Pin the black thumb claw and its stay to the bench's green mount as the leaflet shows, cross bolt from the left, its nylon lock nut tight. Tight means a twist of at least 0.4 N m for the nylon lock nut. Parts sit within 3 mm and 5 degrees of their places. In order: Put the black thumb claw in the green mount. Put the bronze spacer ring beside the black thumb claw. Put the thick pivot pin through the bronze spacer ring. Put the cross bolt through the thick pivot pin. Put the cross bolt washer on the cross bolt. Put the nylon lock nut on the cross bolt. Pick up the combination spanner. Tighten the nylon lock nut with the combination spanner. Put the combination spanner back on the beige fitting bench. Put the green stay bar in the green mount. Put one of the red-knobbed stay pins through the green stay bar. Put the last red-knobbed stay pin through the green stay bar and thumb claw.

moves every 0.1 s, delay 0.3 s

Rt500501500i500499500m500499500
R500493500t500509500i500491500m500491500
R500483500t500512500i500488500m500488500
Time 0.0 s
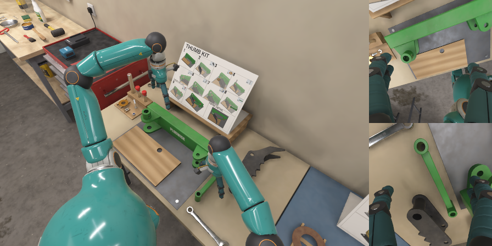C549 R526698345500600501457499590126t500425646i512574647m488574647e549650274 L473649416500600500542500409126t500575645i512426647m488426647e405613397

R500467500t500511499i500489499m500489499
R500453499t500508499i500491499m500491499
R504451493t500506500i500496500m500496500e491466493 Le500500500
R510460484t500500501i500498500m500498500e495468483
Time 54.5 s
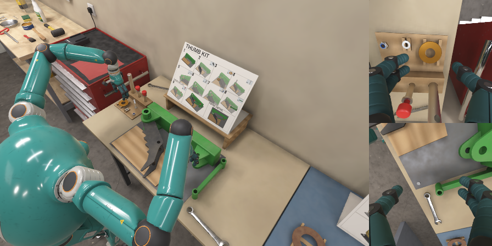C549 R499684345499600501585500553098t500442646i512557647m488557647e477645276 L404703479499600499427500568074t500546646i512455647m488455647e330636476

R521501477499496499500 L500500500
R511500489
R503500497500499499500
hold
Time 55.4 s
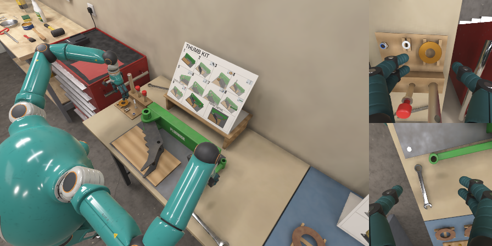C549 R514684328500600500579500562098t500442646i512557647m488557647e473650270 L404703479499600499427500569074t500546646i512455647m488455647e330636476

hold
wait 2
L500514500
L500527500
L500532501
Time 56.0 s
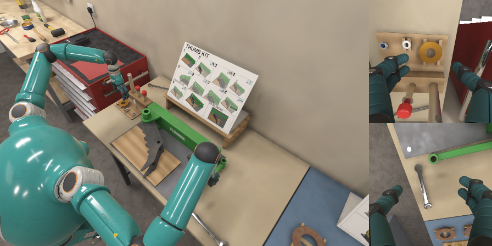C549 R514684328500600500579500562098t500442646i512557647m488557647e473650270 L404703479499600499427500569074t500546646i512455647m488455647e330636476

L500530501501499499500
L500523500
L500514499
L500506500
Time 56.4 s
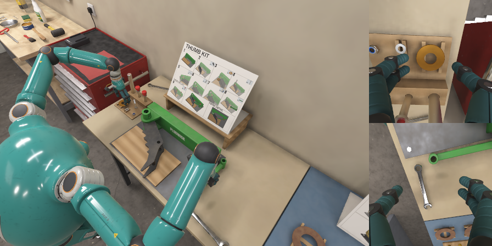C549 R514684328500600500579500562098t500442646i512557647m488557647e474650270 L404716479499600500427500568074t500546646i512455647m488455647e332641478

Li500498500
Li500496500
hold
Lt500496500i500503500m500504500
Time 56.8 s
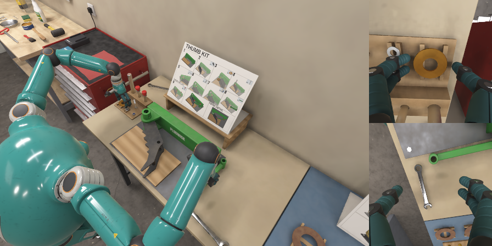C549 R514684328500600500579500562098t500442646i512557647m488557647e474650270 L404719479500600500427500568073t500546646i512458647m488455647e332642479

Lt500495500i500505500m500505500
hold
Lt500495500i500505500m500505500
L500500500t500495500i500505500m500505500
Lt500495500i500505500m500505500
Lt500495500i500505500m500505500
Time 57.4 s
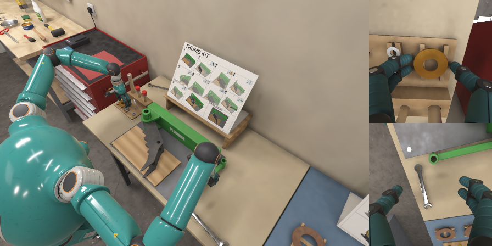C549 R514684328500600500579500562098t500442646i512557647m488557647e474650270 L404720479500600500427500568064t500542646i512462647m488460647e332642479

Lt500500499i500500499m500505500
Lm500505500
Lt500497500i500502500m500501500
Lt500491499i500505500m500503499
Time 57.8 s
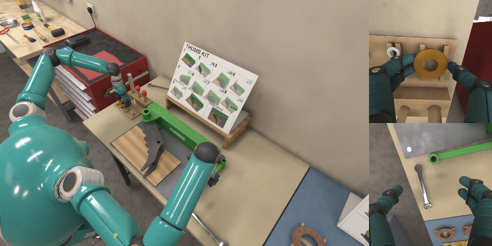C549 R514684328500600500579500562098t500442646i512557647m488557647e473650270 L404720479500600500427500568056t500538646i512465647m488465647e332642479

Lt500487498i500509499m500506498
Lt500488498i500509499m500508498
Lt500488498i500510498m500509498
hold
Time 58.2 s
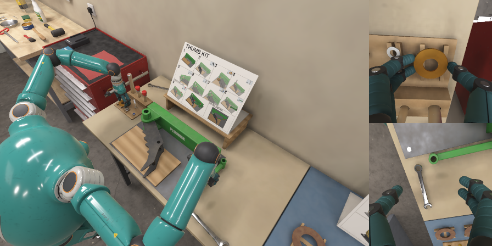C549 R514684328500600500579500562098t500442646i512557647m488557647e473650270 L404720479500600500427500568054t500537645i512466646m488466647e332642479

hold
L500497500
L500492499500501500500
L499481493500504500500
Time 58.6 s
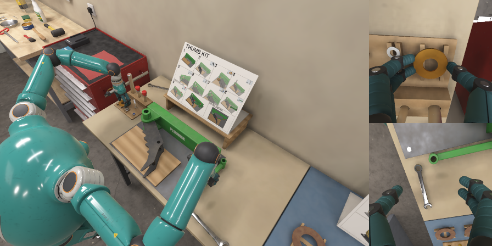C549 R514684328500600500579500562098t500442646i512557647m488557647e473650270 L404720479500600500427500568053t500536645i512466646m488467646e332642479

L497470484500507500500e494485495
L497462473500512500500e494480493
L498461465500518500500
L505469460500525500500
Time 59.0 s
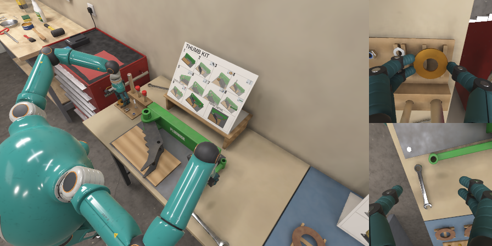C549 R514684328500600500579500562098t500442646i512557647m488557647e474650270 L404712476500600500431500572053t500536645i512466646m488467646e330639477

L512481457499530501500
L516489455499533501500
L518493454500535500500
L518494454500535500500e532493491
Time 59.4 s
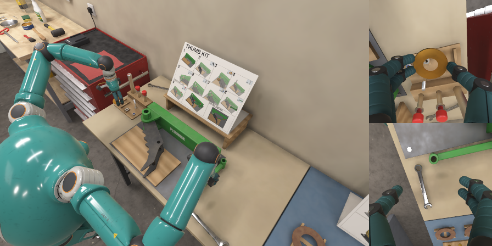C549 R514684328500600500579500562098t500442646i512557647m488557647e473649270 L406698459500600500460500592053t500536645i512466646m488467646e333632475

L518494454499535500500e533493489
L519493455499535500500
L520494456500535500500
L525496462500535499500
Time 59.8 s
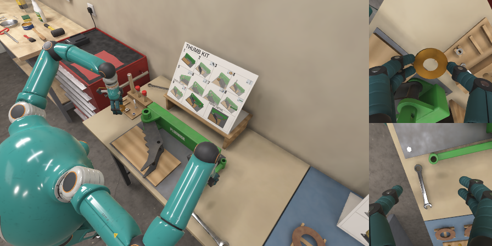C549 R514684328500600500579500562098t500442646i512557647m488557647e474650270 L414696439500600500513500599053t500536645i512466646m488467646e347630471

L530498469500535498500
L537501476501535496500
L542503482502535495500
L543503485503534495500
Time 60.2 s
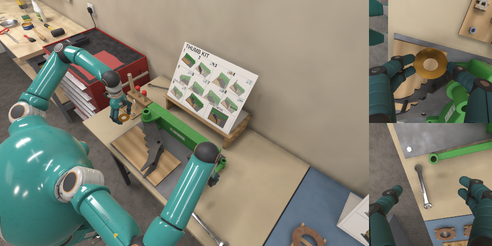C549 R514684328500600500579500562098t500442646i512557647m488557647e474650270 L425694422501600500562500578053t500536645i512466646m488467646e363630465

L543503486503533495500
L533503490503526496500e521505484
L522502493502517496500
L511500497501509497500
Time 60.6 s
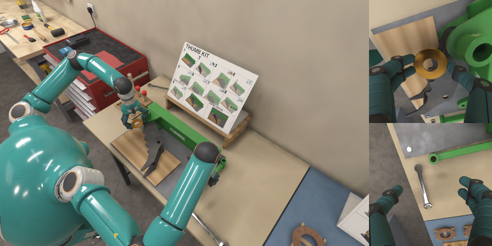C549 R514684328500600500579500562098t500442646i512557647m488557647e474650270 L444695415508600501593492537053t500536645i512466646m488467646e378636457

hold
hold
hold
L500502501
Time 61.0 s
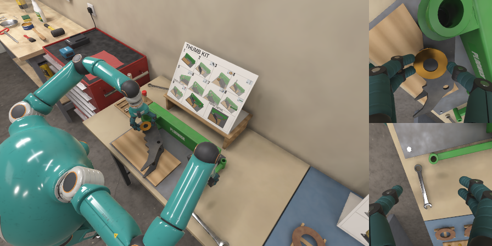C549 R514684328500600500579500562098t500442646i512557647m488557647e474650270 L450695413511599502597489520053t500536645i512466646m488467646e382636454

L500506502
L499510503501499500500
L499512503
L500510502
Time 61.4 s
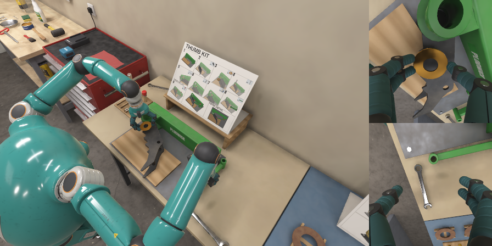C549 R514684328500600500579500562098t500442646i512557647m488557647e474650270 L450697413511599502597488520053t500536645i512466646m488467646e382637455

L500508501
L500506500
L500504500
hold
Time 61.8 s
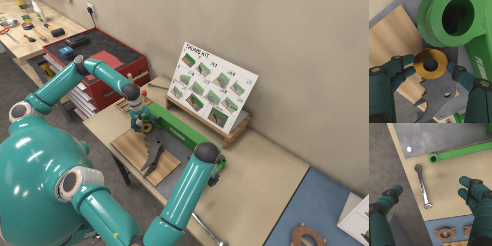C549 R514684328500600500579500562098t500442646i512557647m488557647e474650270 L450701414511599503597488521053t500536645i512466646m488467646e382639456

hold
Lt500494499i500505499m500504499
Lt500499500i500500501m500500501
Lt500502500i500499500m500499500
Lt500503500i500497500m500497500
Lt500504500i500496500m500496500
Lt500507500i500492500m500491500
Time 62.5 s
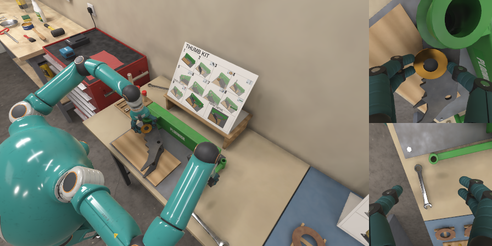C549 R514684328500600500579500562098t500442646i512557647m488557647e474650270 L450702414512599503597488521055t500537645i512465647m488466647e382639456

Lt500514500i500485500m500484500
Li500486500m500486500
hold
hold
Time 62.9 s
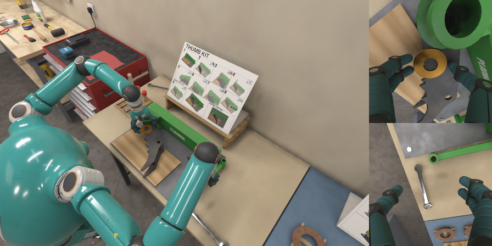C549 R514684328500600500579500562098t500442646i512557647m488557647e474650270 L450702414511599503597488521068t500544645i512459647m488459647e382639456

hold
hold
hold
hold
hold
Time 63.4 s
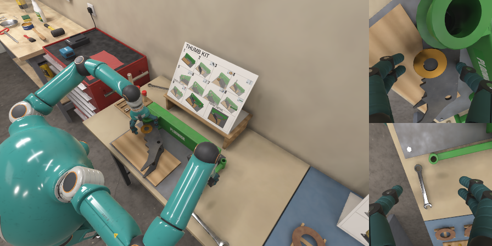C549 R514684328500600500579500562098t500442646i512557647m488557647e474650270 L450702414511599503597488521089t500554645i512447647m488448647e382639456

hold
L500496500
L501491499
L504486497500500499500
L508485494500500497500
L518488487501500495500
L527493481502501494500
L530496479502501493500
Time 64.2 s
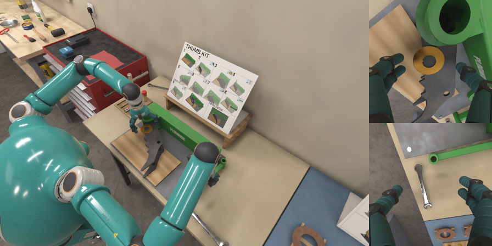C549 R514684328500600500579500562098t500442646i512557647m488557647e474650270 L451698414513599503597487521089t500554645i512447647m488448647e382637454

L528498481501500493500
L518503489501500495500
L507508498500500497500
L500507506
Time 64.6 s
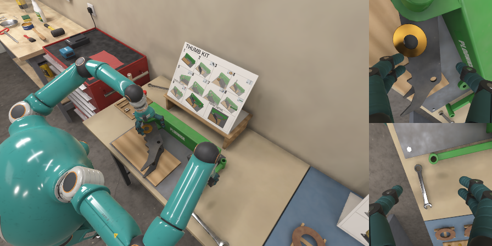C549 R514684328500600500579500562098t500442646i512557647m488557647e474650270 L463695406522598505595478520089t500554645i512447647m488448647e390637445

L497504512
L496501514
L495501515
L495501516
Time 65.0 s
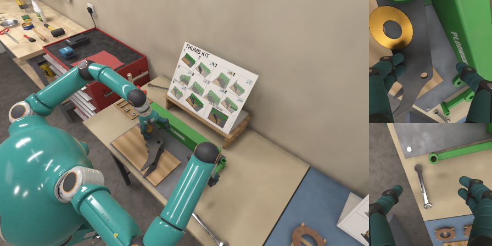C549 R514684328500600500579500562098t500442646i512557647m488557647e474650270 L465697406525597505595474520089t500554645i512447647m488448647e389638446

L495500516
L495500516
L495500516
L496500515
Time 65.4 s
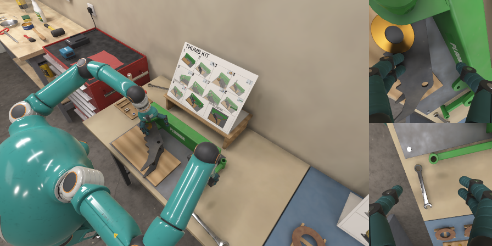C549 R514684328500600500579500562098t500442646i512557647m488557647e474650270 L463697412525597505595474520089t500554645i512447647m488448647e386639451

L496500514
L494499510501498499500
L490498506502496497500
L485496503502492494500
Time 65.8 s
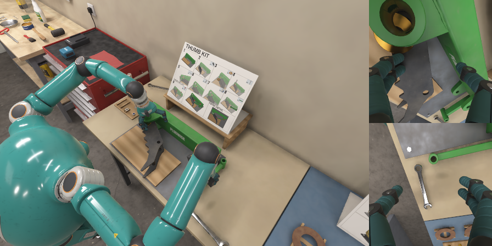C549 R514684328500600500579500562098t500442646i512557647m488557647e474650270 L461697419525597505595474520089t500554645i512447647m488448647e382639455

L480494503502488492500
L477494505505485491500e481480505
L476496507508482489500e484479501
L477498509510480487500
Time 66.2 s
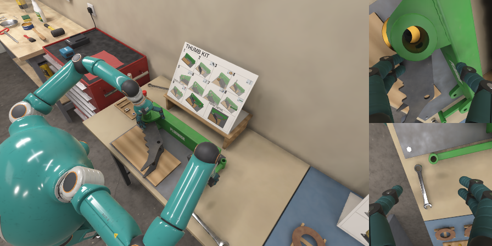C549 R514684328500600500579500562098t500442646i512557647m488557647e474650270 L456696422531595510590468528089t500554645i512447647m488448647e376636459

L477499511511478486500
L476499512512477485500
L477500512511478484500
L483500509508484486500
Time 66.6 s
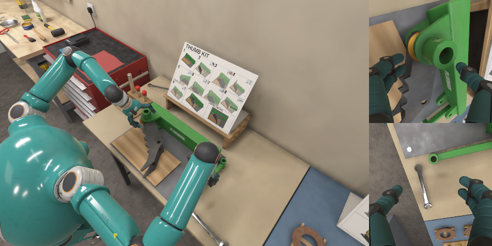C549 R514684328500600500579500562098t500442646i512557647m488557647e473649270 L446694426541585532573448545089t500554645i512447647m488448647e370628459

L489500506506489490500
L494500503
L498500501501498499500
hold
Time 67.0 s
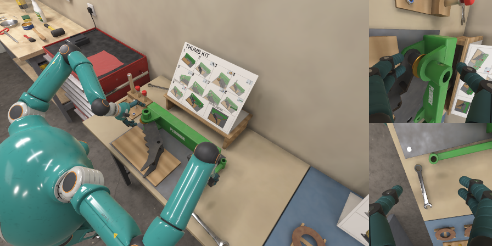C549 R514684328500600500579500562098t500442646i512557647m488557647e473649270 L437694431546569555545428553089t500554645i512447647m488448647e372625456

hold
L503501501
L506501502500500501500
L508501504500500502500
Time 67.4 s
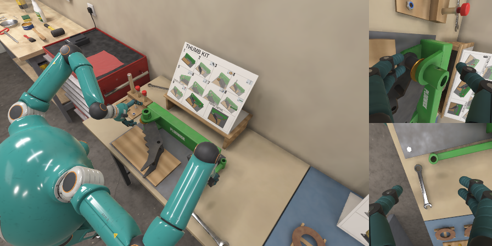C549 R514684328500600500579500562098t500442646i512557647m488557647e473649270 L436694432546567558541426553089t500554645i512447647m488448647e373625455

L509501505e501500499
L509501505e501499498
L509500504
L507499503
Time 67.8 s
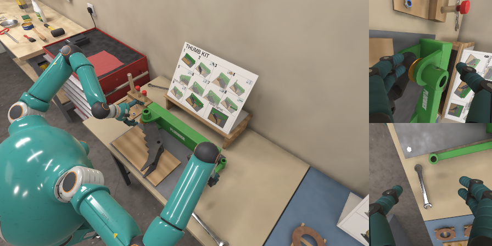C549 R514684328500600500579500562098t500442646i512557647m488557647e473649270 L439694433545568558542426553089t500554645i512447647m488448647e373626455

L505500502
L503500501
L502500501
hold
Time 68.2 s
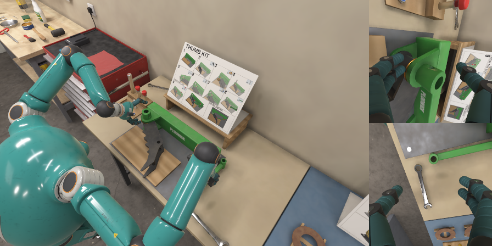C549 R514684328500600500579500562098t500442646i512557647m488557647e474650270 L442694435545568558543427553090t500554645i512447647m488447647e374626455

hold
hold
L496500499t500489500i500508500
L491499499499499500500t500485500i500512500
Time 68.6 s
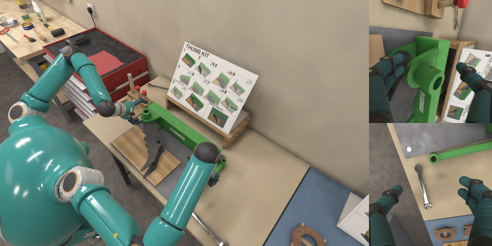C549 R514684328500600500579500562098t500442646i512557647m488557647e474650270 L443694435545568558543427553090t500554645i512447647m488446647e374626455

L485495500496498502500t500488500i500512500
L480490502492496504500t500495500i500512500
L476482509485493508500i500512500
L474475515479490512500t500498500i500505500
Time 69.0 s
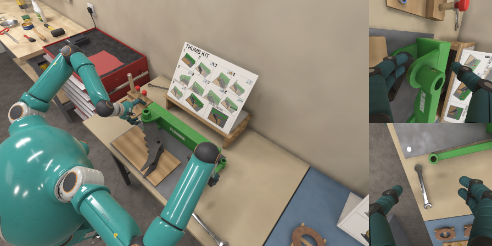C549 R514684328500600500579500562098t500442646i512557647m488557647e474650270 L439693435543570557543428555072t500541645i512457647m488447647e372625456

L475471519476488514500t500496500i500505500
L476471523476486514500t500496500i500503500
L481477532479486511500t500495500
L486484543483485507500t500495500e476506512
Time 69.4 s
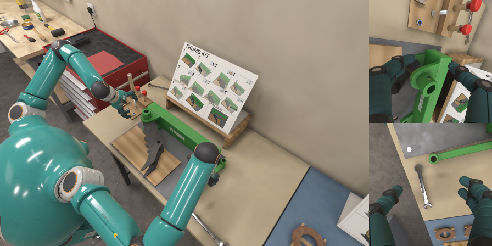C549 R514684328500600500579500562098t500442646i512557647m488557647e473650270 L428683440524589539542454578065t500538645i512466647m488447647e357623464

L491491553487484504500t500498499i500503499m500502500
L494495559491484502500t500490498i500509498m500511500
L495497561492484501500t500498500i500501500m500507500
L496496561493484501500i500498501m500512500
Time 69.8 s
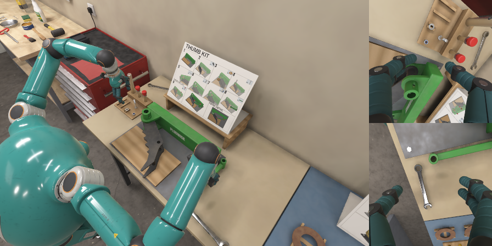C549 R514684328500600500579500562098t500442646i512557647m488557647e473650270 L421676457507598516526482595058t500533645i512469647m488447647e346626470

L495496561493483502500t500503501m500512500
L496497557493484503500m500512500
L497498545495488502500t500496499i500503499m500502499
L498499530498492501500t500487497i500509498m500506499
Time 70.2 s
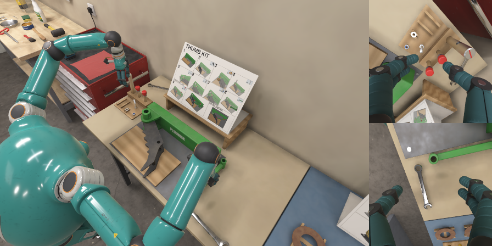C549 R514684328500600500579500562098t500442646i512557647m488557647e473650270 L418674484502600505501495600048t500531645i512471647m488460647e345631472

L499499515500496501500t500501500i500499500m500504500
hold
hold
hold
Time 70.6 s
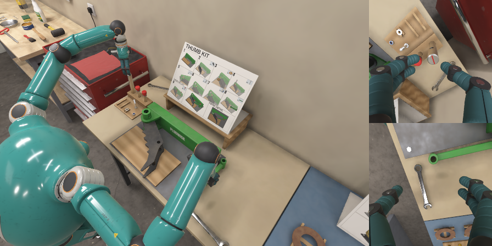C549 R514684328500600500579500562098t500442646i512557647m488557647e473650270 L417674498500600499488501599036t500524644i512475646m488468646e350633472

hold
Li500499500
L501506500
L501518501
L501524501
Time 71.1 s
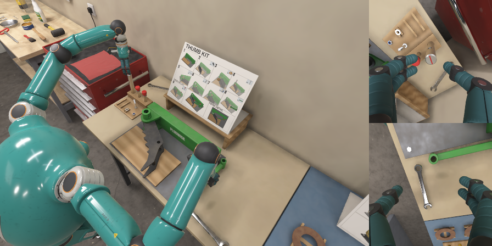C549 R514684328500600500579500562098t500442646i512557647m488557647e473650270 L417674498499600500488500599044t500531645i512470647m488469646e350633472

L501522501
L500514500500499499500
L500506500
L500501500
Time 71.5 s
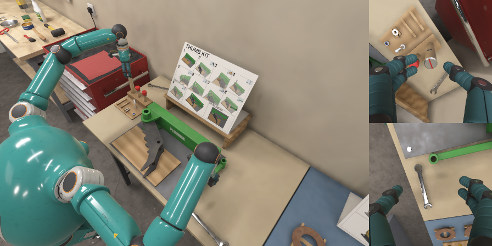C549 R514684328500600500579500562098t500442646i512557647m488557647e474650270 L418681498499600500488500599045t500531645i512470647m488469646e349637474

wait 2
Lt500496500i500505500m500505500
hold
Lt500496500i500505500m500505500
Lt500496500i500505500m500505500
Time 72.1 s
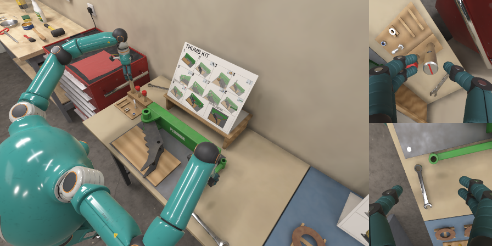C549 R514684328500600500579500562098t500442646i512557647m488557647e473650270 L418684498500600500487500599044t500531645i512470647m488469646e348637474

Lt500496500i500505500m500505500
Lt500496500i500505500m500505500
Lt500496500i500505500m500504500
Lt500496500i500505500m500504500
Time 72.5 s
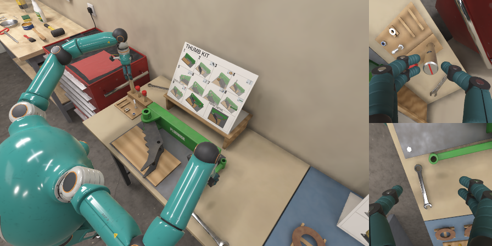C549 R514684328500600500579500562098t500442646i512557647m488557647e473650270 L418684498500600500487500599033t500526645i512476647m488476646e348637474

Lt500496500i500505500m500504500
Lt500496500i500505500m500504500
Lt500501500i500505500m500504500
Li500500499m500504500
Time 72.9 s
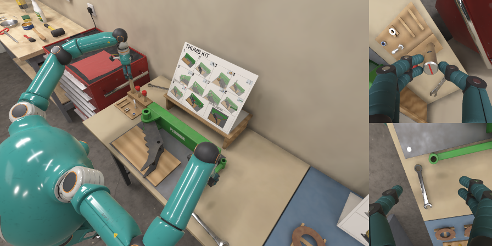C549 R514684328500600500579500562098t500442646i512557647m488557647e473650270 L418684498500600500487500599022t500521645i512482647m488481646e348637474

Lt500501500m500505500
Li500499500m500505500
Lt500496499i500504499m500502499
Lt500489496i500509497m500506497
Lt500487495i500510496m500508496
Lt500486495i500511496m500510496
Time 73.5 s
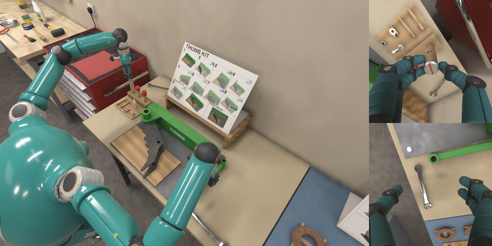C549 R514684328500600500579500562098t500442646i512557647m488557647e473650270 L418684498500600500487500599018t500521645i512485646m488487647e348637474

Lt500484494i500513495m500512495
Lt500483493i500514495
Lt500483493i500515495m500513495
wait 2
L500495500
L500488500
L500477499500501500500t500481492i500516493m500513494
L500467496501502500500t500479490i500518492m500515493
L499459490501505500500t500476489i500520491m500517492
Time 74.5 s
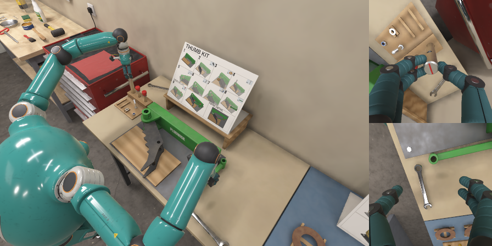C549 R514684328500600500579500562098t500442646i512557647m488557647e474650270 L418683499500600499487501599015t500519645i512486646m488488646e348637474

L499456483500509500500t500475488i500521490m500518491e504479488
L501456472500516500500e503478487
L503459464500521500500e503474484
L509465457500524500500e507476483
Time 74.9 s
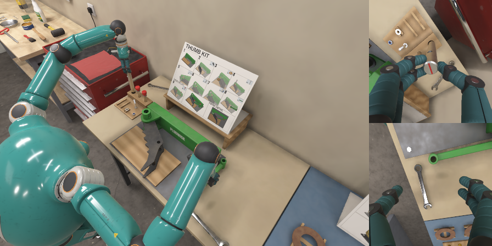C549 R514684328500600500579500562098t500442646i512557647m488557647e474650270 L417669496500600500493500600014t500518644i512486646m488488646e350630470

L515472453500526501500e514483483
L521479450500528501500e519487482
L525485448499528500500e521485478
L528487447499528500500e525487475
